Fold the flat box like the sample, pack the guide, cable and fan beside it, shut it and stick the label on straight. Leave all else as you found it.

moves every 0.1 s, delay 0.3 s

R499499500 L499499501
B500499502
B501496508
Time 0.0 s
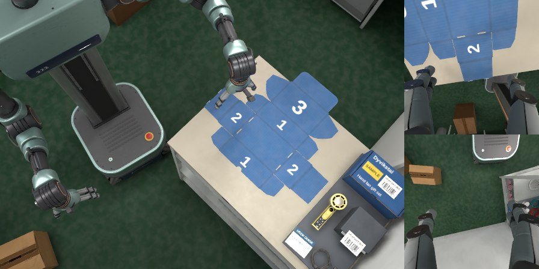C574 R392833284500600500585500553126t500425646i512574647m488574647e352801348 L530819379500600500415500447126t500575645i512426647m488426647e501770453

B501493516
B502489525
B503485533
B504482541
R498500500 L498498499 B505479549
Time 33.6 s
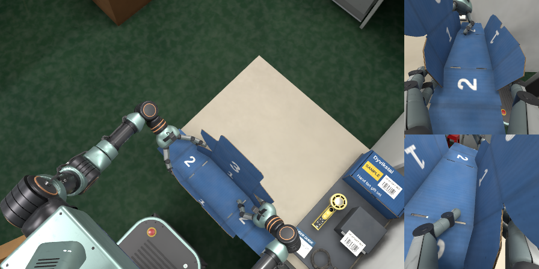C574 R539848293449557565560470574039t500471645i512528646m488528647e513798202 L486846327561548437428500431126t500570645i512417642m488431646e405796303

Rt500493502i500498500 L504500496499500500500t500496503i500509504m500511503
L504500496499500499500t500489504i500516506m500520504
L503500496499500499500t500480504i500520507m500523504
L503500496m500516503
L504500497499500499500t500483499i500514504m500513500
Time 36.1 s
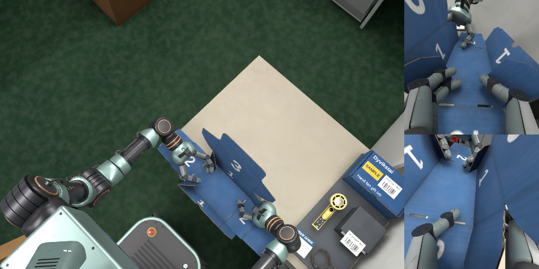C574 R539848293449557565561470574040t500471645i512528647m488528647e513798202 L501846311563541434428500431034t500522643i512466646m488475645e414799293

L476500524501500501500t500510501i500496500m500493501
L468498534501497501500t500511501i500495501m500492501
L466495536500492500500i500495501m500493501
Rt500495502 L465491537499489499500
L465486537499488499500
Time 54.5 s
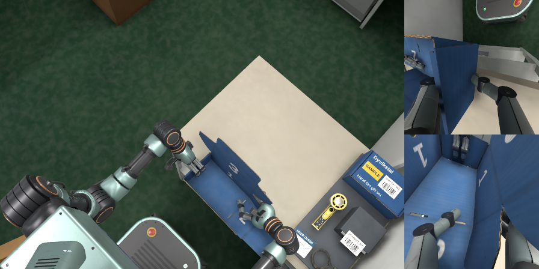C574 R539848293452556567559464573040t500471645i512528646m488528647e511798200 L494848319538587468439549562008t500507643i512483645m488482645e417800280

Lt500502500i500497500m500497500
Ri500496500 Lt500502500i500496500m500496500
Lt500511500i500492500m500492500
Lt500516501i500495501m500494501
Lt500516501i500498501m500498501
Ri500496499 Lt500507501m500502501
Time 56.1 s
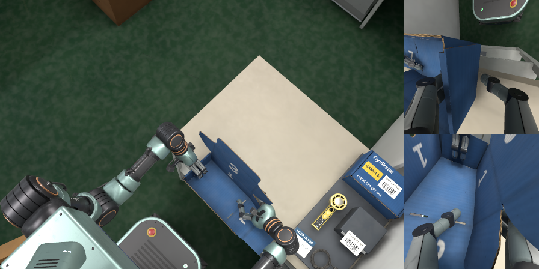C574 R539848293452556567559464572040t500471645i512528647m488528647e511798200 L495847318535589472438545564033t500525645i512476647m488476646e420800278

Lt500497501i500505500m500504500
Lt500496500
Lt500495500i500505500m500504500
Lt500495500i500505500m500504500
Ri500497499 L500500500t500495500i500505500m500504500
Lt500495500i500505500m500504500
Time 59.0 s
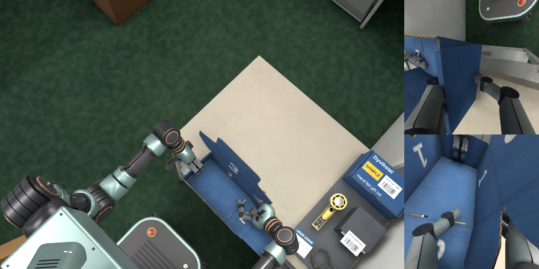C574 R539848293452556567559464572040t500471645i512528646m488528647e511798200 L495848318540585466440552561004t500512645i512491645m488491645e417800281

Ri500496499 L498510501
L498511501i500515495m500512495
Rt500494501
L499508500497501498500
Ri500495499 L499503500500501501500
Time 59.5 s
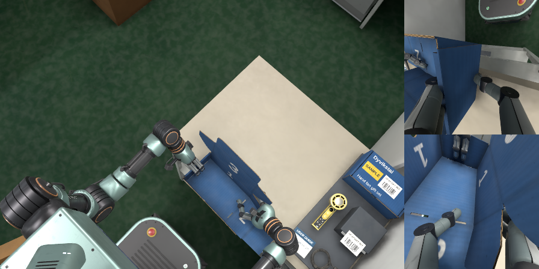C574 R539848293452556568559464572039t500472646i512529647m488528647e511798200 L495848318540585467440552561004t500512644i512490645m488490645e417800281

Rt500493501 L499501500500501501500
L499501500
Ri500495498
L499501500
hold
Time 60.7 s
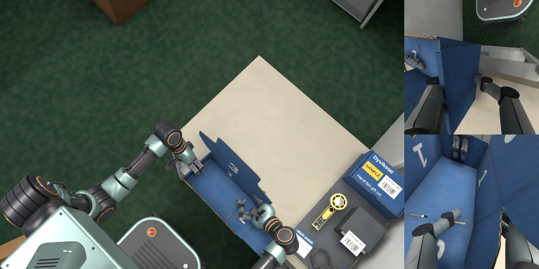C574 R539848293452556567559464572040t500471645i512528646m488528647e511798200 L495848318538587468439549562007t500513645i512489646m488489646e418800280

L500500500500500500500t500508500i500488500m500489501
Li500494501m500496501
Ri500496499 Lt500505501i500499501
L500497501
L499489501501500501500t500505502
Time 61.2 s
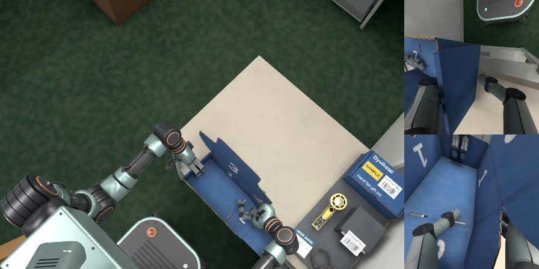C574 R539848293452556567559464572039t500471645i512528647m488528647e511798200 L495848318538586468440550562026t500521644i512478646m488477646e418800280

L500480502500500499500
Ri500497499 L501474502496500496500t500499500
L503473503492500493500
L504474505490500490500
L503479508486500486500
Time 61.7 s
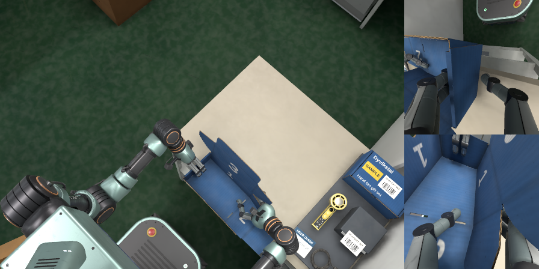C574 R539848293452556567559464572039t500471645i512528647m488528647e511798200 L495844319538587468440550562032t500526646i512477647m488477646e418800280

L501488510481501482500
L500494510482500483500
L500497506
hold
L501499499500500499500
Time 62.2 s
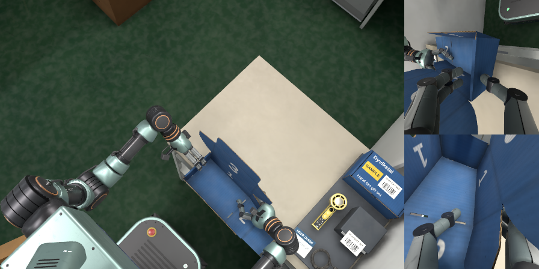C574 R539848293452556567559464572039t500471645i512528647m488528647e511798200 L496832321554568450453574549031t500524645i512477647m488477646e410799293

L500500499
hold
L501501501495500496500t500495500i500505500m500504500
L502502503486501487500
Ri500496499 L502504505485501485500t500495500i500505500m500504500
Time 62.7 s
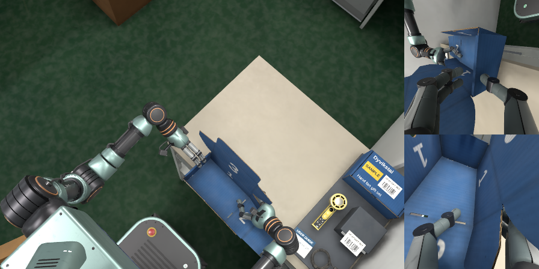C574 R539848293452556567559464572039t500471645i512528647m488528647e511798200 L496831323560559446459581542031t500524645i512477647m488477646e408799296

Rt500494501 L501507504492500492500t500495500i500505500m500504500
L501509501t500495500i500505500m500504500
L501510499m500504500
R500505499 L500509499t500496499i500504499m500503500
R500500499 L500510499t500491497i500508497m500507498
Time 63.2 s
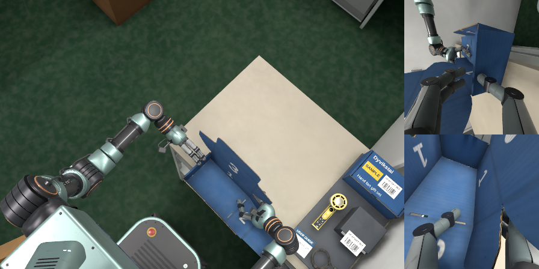C574 R539848293452556567559464572040t500471645i512528646m488528647e511798200 L497832324567539437473592528020t500519645i512482647m488481646e408797300

R503496495498502501500 L501509499t500496499i500506498m500504499
R508494489495505506500
R512495486492507509500t500500501i500498500
R514498488491509512500t500504499i500499500 L500505498
R515500491490510513500
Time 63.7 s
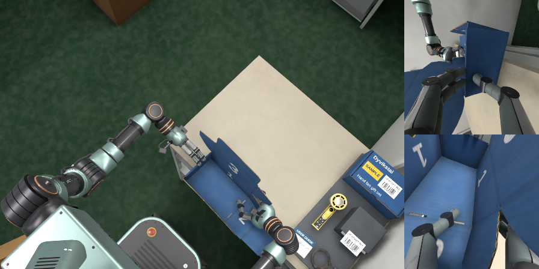C574 R539847292452557567560466572042t500468646i512526646m488528647e511799199 L497836324567538437474592528011t500510644i512481647m488482647e409797301

R516500491490511514500t500503499i500502500 Lt500501500
R519500485493508513500 Lm500506498
R524500474499502511500i500503501 Lt500505502i500505499m500505499
R524499469503498508500 Li500507499m500506499
R518499469505496505500 Lm500507499
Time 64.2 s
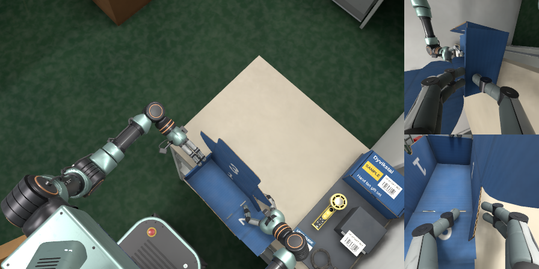C574 R547846287451557565576491565040t500470646i512525646m488528647e517797197 L497836324567538437474592528012t500510644i512481647m488481647e409797301

R501499469503495502500 Li500510498m500509498
R476499467499495499500 Li500511497m500510498
R469499472498496498500 Li500512497m500511498
R481499485 Li500513497m500512497
Li500514496m500513496
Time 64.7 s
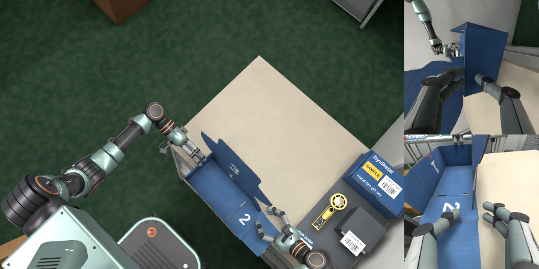C574 R555846272442549565575500566041t500470645i512528647m488528647e526793191 L498836324567538437474592528018t500515646i512480648m488480648e409797301

R500500501 Li500514496
Li500514496m500513496
Li500515495
Li500516495m500514495
Lm500514495
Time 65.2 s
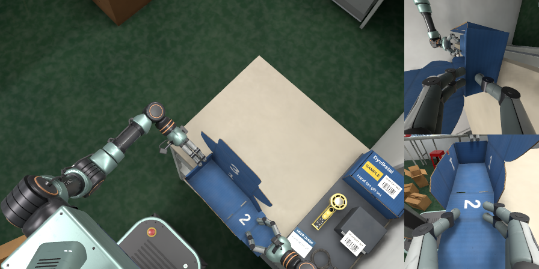C574 R547846264441551562572500569041t500470645i512528647m488528647e521794181 L498836324568538437474593528016t500515646i512482648m488482648e409797301

R500501501 Li500516494m500514495
Li500516494m500514495
Li500517494m500515495
Li500517494
Lm500515495
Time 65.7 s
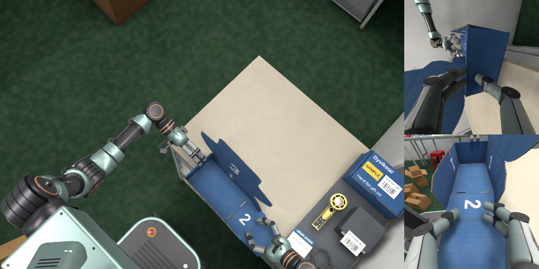C574 R547846264441551562572500569041t500470645i512528647m488528647e521794181 L498835324568538437474593528014t500515646i512483647m488484647e409797301

hold
Rt500489502i500511502m500511502 Li500517493m500515494
Rt500465501i500534501m500536501 Li500518493
Rt500442490i500556492m500559491
Rt500442480i500553486m500555485 Lt500500499m500515494
Ri500537484m500537483 Li500518493
Rt500481487i500524485m500522486 Lt500499499
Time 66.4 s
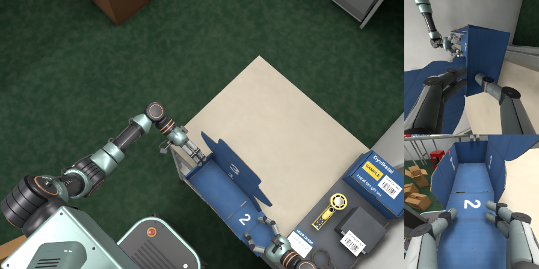C574 R547846264441551562572500569065t500458648i512540649m488541649e521794182 L498835324568538437474593528014t500515646i512484647m488485647e409797301

Rt500492493 Lt500499500i500518493m500515494
Rm500506495
Li500519493
R498499501t500504503i500496503m500495503
R492500506500501500500t500512510i500487508m500487508
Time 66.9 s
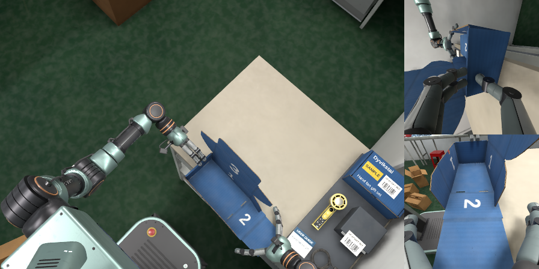C574 R547846264441551562572500569126t500400628i512600631m488601630e521794182 L498835324568538437474593528013t500516645i512485647m488485647e409797301

R486500512501501501500t500512510m500487508 Lt500499500m500515494
R483500515502502502500t500512510i500489507m500488508
R484499515502502502500t500512509i500490507m500490507 Li500519492
R489499509t500513508i500487508m500488508
Rt500514507i500487508m500487508 Lm500516494
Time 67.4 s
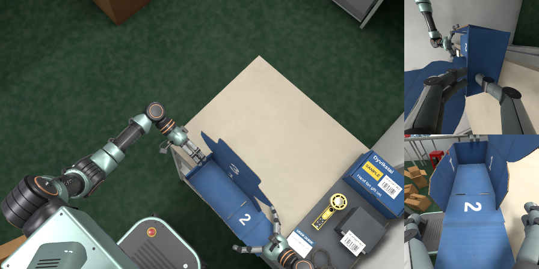C574 R544846267441550563573500568126t500407634i512592635m488592635e519795182 L498835324568538437474593528013t500516645i512485647m488486646e409797301

Rt500511504i500487505m500487505
Rt500507502i500488503m500487503 Lt500498500i500519492
R500500500t500504501i500490501m500489501
Rt500503500i500488500m500489500 Li500520492
Rt500504500i500488500m500489500
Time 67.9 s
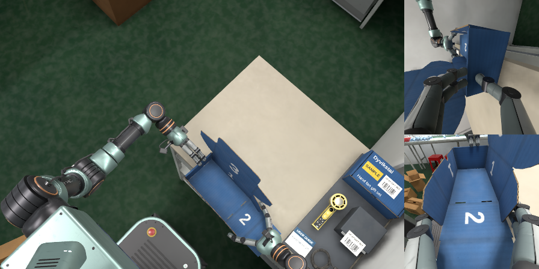C574 R540846271441548565574500567126t500426645i512575646m488575646e516797183 L498835324568538437474593528013t500516646i512485647m488486646e409797301

Rt500510500i500503500m500490500
R498500501t500510500m500489500
R497500503501500501500t500510500i500506500m500489500
R497500504t500499501i500492501m500498500
R497499504t500507503i500483502m500494501 Lt500498499
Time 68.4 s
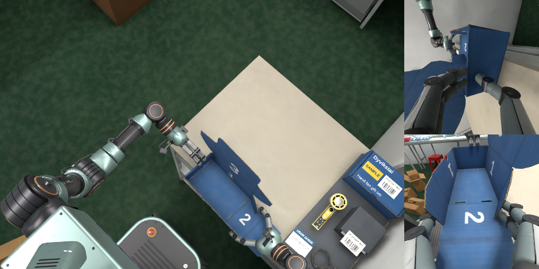C574 R540846271441548565574500567108t500434646i512561647m488557647e516797183 L498835324568538437474593528013t500515646i512485647m488486646e409797301

R496499504t500518503i500477502m500489501
R496500504501500501500t500521501i500482501m500487500
R496500504t500519499i500481499m500484498
R497500504501500501500t500511497i500486498
R496500505501500501500t500506497
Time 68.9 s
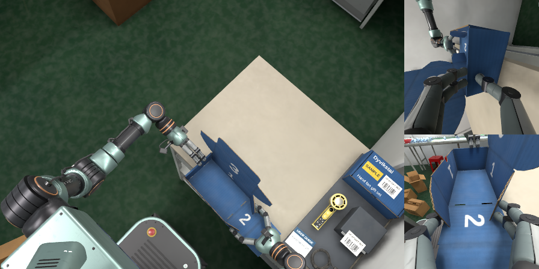C574 R539846272441547565574500567089t500445648i512554648m488547648e515797184 L498835324568538437474592528013t500516646i512485647m488486646e409797301

R495500506501500501500m500496500
R493499507501500501500t500504499i500493499m500494500 Li500521491
R492500508501500501500t500504499i500493499m500494500 Lt500497499
R491500510501500501500t500504499m500499500
R490500512502500501500t500505499i500496500
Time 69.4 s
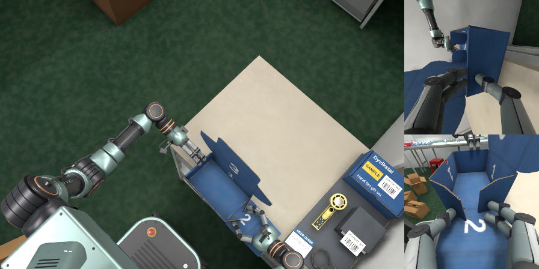C574 R537846274440545566574500567054t500462646i512537647m488531646e514798186 L498835324568538437474592528013t500516646i512485647m488486646e409797301

R488500513502500501500t500506500i500496500m500501500 Li500521492
R486500515t500503500i500499500m500502500
R485500516501500501500i500501500m500503500
R486499515t500498500i500503500
R491499510t500497501i500503501m500503501
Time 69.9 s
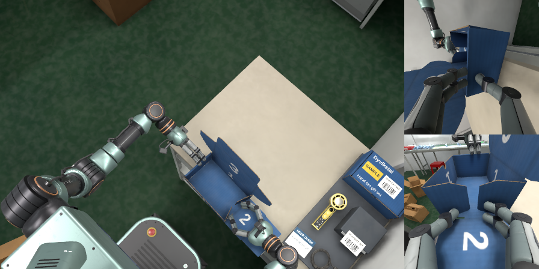C574 R532846279439542567574500567042t500469644i512529646m488528646e511799190 L498835324568538437474592528013t500516646i512486646m488486646e409797301

Rt500497501i500503501
Rt500497501m500502501
R500500500i500502500m500502500 Lm500514495
Rt500498500 Lt500496499i500520491
Rt500498500i500502500
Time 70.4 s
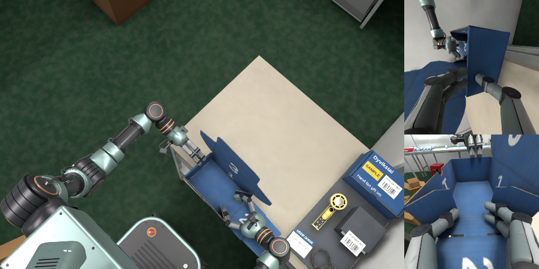C574 R527846285439540568574500567046t500469645i512531646m488532647e507800194 L498835324568538437474593528012t500516645i512486647m488486646e409797301

R504500495t500498500
R516500483499500499500t500497500i500503500m500501500
R526499471498502499500t500496500i500504500m500502500
R531496464499506499500
R531492463501510500500m500502500
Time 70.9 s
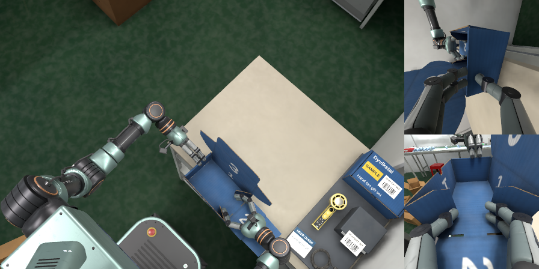C574 R527846285439540568574500567049t500467645i512532646m488533647e508800193 L498835324568538437474593528012t500515645i512486647m488486647e409797301

R531488463501512501500
R527487468501511501500
R514492483
R504497496 Lt500497500
hold
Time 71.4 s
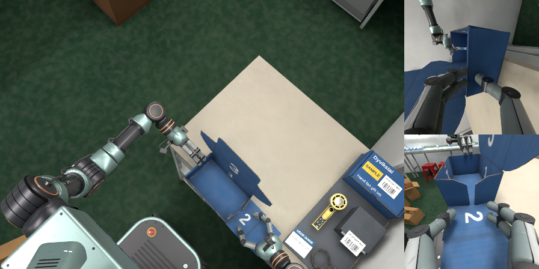C574 R541844269446542573581500559055t500463645i512535646m488535647e515796175 L498835324568538437474592528012t500515645i512486647m488486647e409797301

hold
Lt500498499
hold
R499500499
R488503486503505497500 Lm500514494
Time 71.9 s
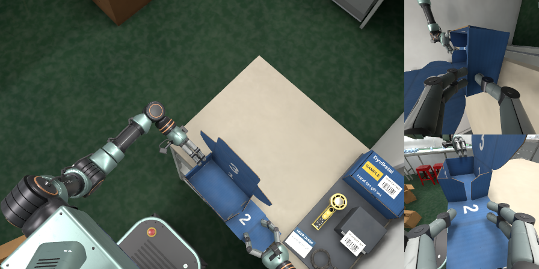C574 R547841263451541577585500553055t500463645i512536646m488536647e517794169 L498835324568538437474592528012t500514646i512486647m488486647e409797301

R473507469506511494500 Lt500498499
R464511458509515492500
R465514460511517491500
R470520465511518490500 Li500520491
R477523473511518490500
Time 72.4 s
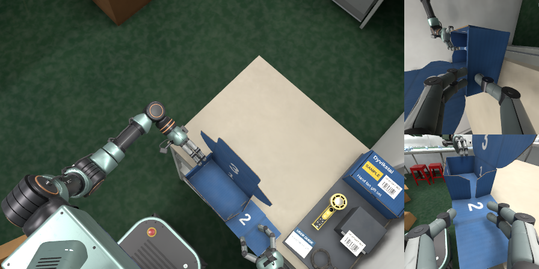C574 R542843256459539582588494547055t500463645i512536646m488536647e511791158 L498835324567538437474593528012t500515645i512485647m488486647e409797301

R484527481510517491500
R490532489508514492500 Lt500498500
R495535495505510494500
R501534501503506497500 Lm500513495
R506528506 Lt500499500
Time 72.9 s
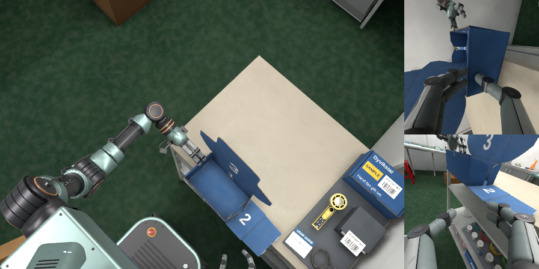C574 R529853240493526596595472514055t500463645i512536646m488536647e488786143 L498835324568538437474592528012t500515645i512486646m488486646e409797301

R510517510500500499500
R513507514
R518499520
R518496521
R511497513
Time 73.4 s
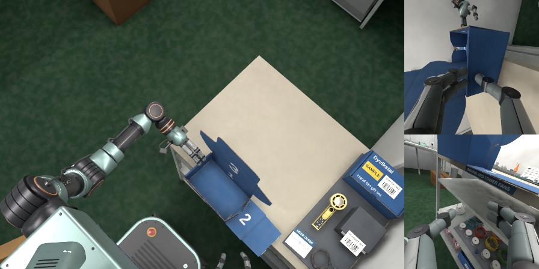C574 R529867240505521598594467502055t500463645i512536646m488536647e486794156 L498835324568538437474592528012t500515645i512486646m488486646e409797301

R504496503
R502488498
R502479497500499499500
R502475498500498498500 Lm500512496
R501475499500497498500
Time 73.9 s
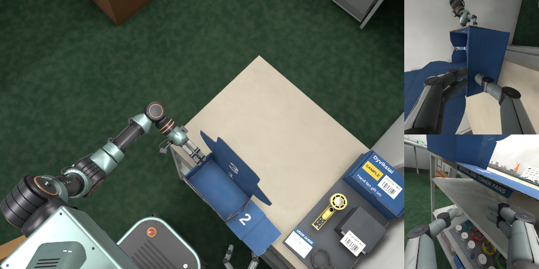C574 R536867247505521598594466503055t500463645i512536646m488536647e490796160 L498835324568538437474592528012t500515645i512486646m488486646e409797301

R500476500500496497500
R499477502500496497500
R497477505501496496500
R496477506501496496500 Li500519492
R495478508500496496500
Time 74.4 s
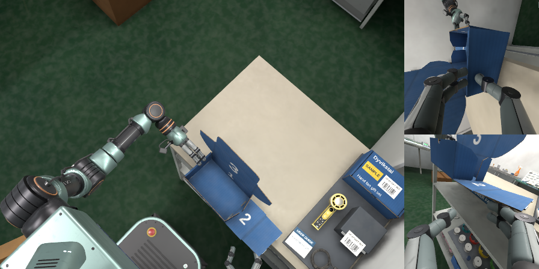C574 R537856246502521598593464506055t500463645i512536646m488536647e490791151 L498835324568538437474592528012t500515645i512486646m488486647e409797301

R494478510500495496500
R493479512501494495500
R491481513501493495500
R490484514500493495500
R490485516500493495500 Lm500511496
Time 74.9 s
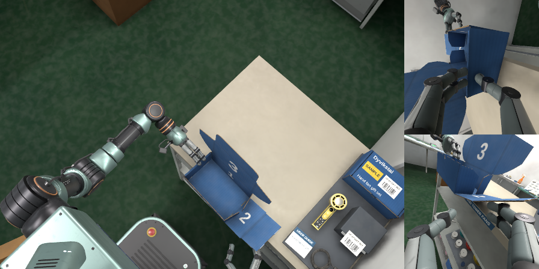C574 R534843250495521598589457514055t500463645i512536646m488536647e491787145 L497835324568538437474592528012t500515645i512486646m488486646e409797301

R489487517500493496500i500500501 Lt500499500
R488489517500492496500 Li500518493
R488491517500492496500
R488494516500493496500
R489496516501494497500 Lm500510496
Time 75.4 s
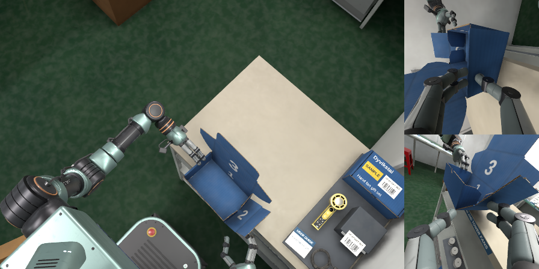C574 R529835257485521597583449524055t500463645i512536646m488536647e491788147 L497835324568538437474592528011t500515645i512487646m488487646e409797301

R490498515500495497500
R491499514500496498500 Li500518493
R492499513500497499500i500499499 Lt500501500
hold
R499500502
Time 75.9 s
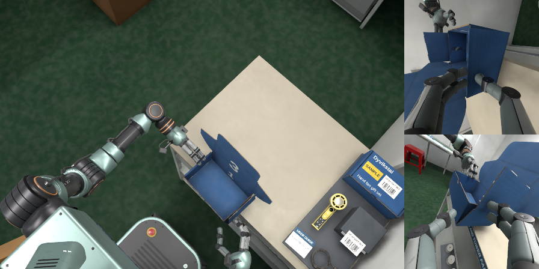C574 R522832265475522594576444533056t500463645i512536647m488536647e488792154 L498835324568538437474592528012t500515645i512486646m488486646e409797301

hold
hold
hold
R500499505497494493500
R500497509494489487500
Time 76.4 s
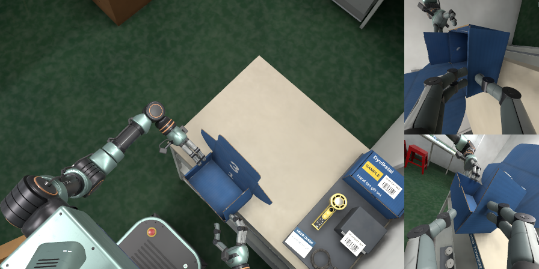C574 R520832268473522594574443535055t500463645i512536646m488536647e487794157 L498835324568538437474592528012t500515645i512486646m488486646e409797301

R500497511493487484500 Lt500500501
R498498510493486484500
R496500510493485484500
R495502510493485484500 Lm500510497
R496504509491487487500 Lt500501501
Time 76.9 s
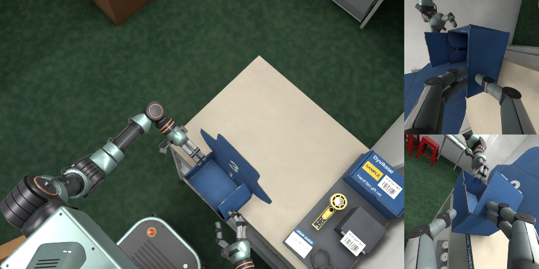C574 R520831271466533588560435547056t500463645i512536646m488536646e490796160 L498835324568538437474592528012t500515645i512486646m488486646e409797301

R497506508487489489500
R499506506485490490500m500498500 Lm500511496
R500506503485490489500
R501504499488489487500m500498500
R501501498493491490500m500498500 Lt500502501
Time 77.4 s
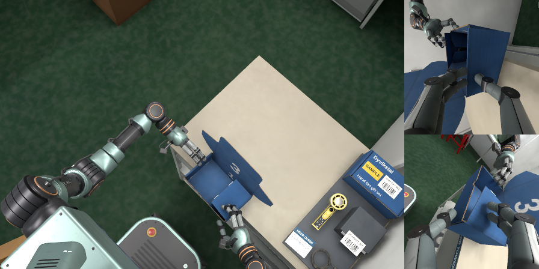C574 R518833274458555572529433568056t500463645i512536646m488537647e491800173 L498835324568538437474592528012t500514646i512485647m488485647e409797301

R500500498497495495500
Rm500497500 Lt500503501m500512496
Lt500503500m500512495
R500500500 L500500500500500500500i500520491
hold
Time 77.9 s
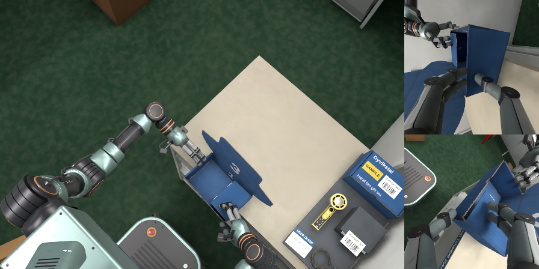C574 R519835274460573555507442581056t500463645i512536646m488537647e490802184 L498835324568538437474592528012t500514646i512485647m488485647e409797301

Li500518492
Lt500498500
Rm500498500 Li500515493m500507497
Lt500497500i500514494m500506498
Lt500496499m500505498
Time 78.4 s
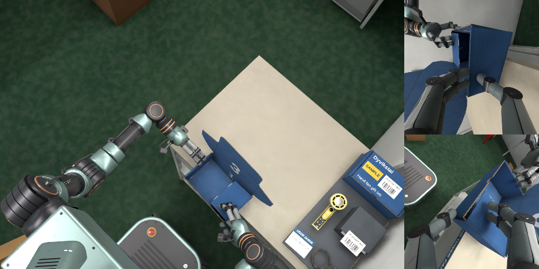C574 R519835274459573555507443582055t500463645i512536646m488536647e490802184 L498834324568537436475593528012t500518646i512489646m488489645e409797301

L498505500i500513494m500504499
R500500500499498498500 L497510500501499502500t500495499i500513494
R502501500497495495500m500499500 L496514500t500495499i500512494m500504499
R505502502497491490500 L496513500t500496499m500504499
R508502504497489488500 Lt500499499
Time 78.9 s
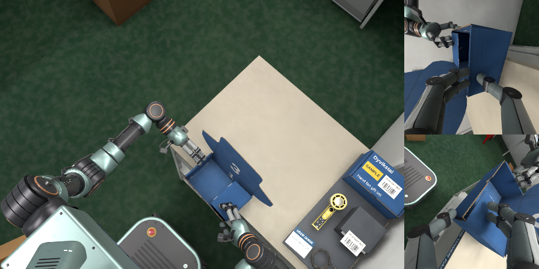C574 R519835274459573555507442582055t500463645i512536646m488535647e490802184 L498834324568537437475593528012t500518646i512489646m488489645e409797301

R507501504498492491500 L497510499t500501500m500508498
Li500519493m500509498
Rm500500499 L497509499501500503500t500502501m500510498
R500500500m500500499 Li500520492m500511497
Rm500500499 Lt500501500i500521492m500512497
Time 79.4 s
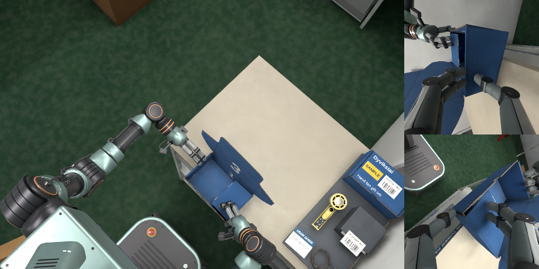C574 R521836275464580547488446583056t500463645i512536646m488535647e489802191 L498836324568537437475593528013t500513645i512483647m488483647e409797301

Rm500500501 Li500522492
R501500501t500501501 Lm500513497
R504501501499498499500 Li500523491m500514496
R507501501499496498500m500499500 Li500524491
R506501501 Li500524490m500514496
